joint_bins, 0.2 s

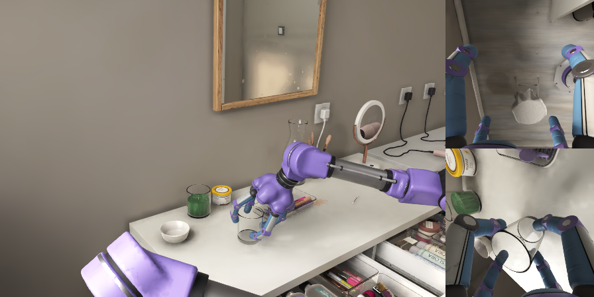R joints 9 27 93 40 -86 -85, 654 -478 62, 50 -18 -85, -28 89 -35, 74, tips 0 -48 178, 47 0 178, -1 46 178, -49 1 178. L joints 49 0 55 48 -131 138, 736 258 136, 0 0 -100, 0 -100 0, 195, tips 0 110 179, 110 0 179, 0 -110 179, -110 0 179. Camera 589 607 692, 13 -93 -35, -99 -15 2

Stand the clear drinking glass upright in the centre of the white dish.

130 131 133 133 120 132 75 128 128 128 128 128 128 129 128 128 128 128 128 128 128 128 128 128 128 255 128 128 128 128 128 128 128 128 128 128 128 128
